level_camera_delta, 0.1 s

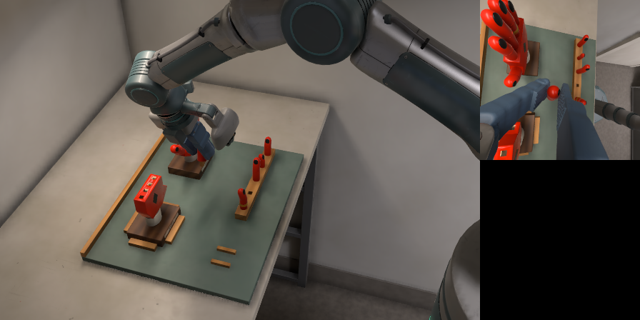R -92 755 884, 32 91 28, 85 -14 -51, 19. Camera 902, -2 66 75, 100 3 0

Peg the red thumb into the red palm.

R454496502469494516481
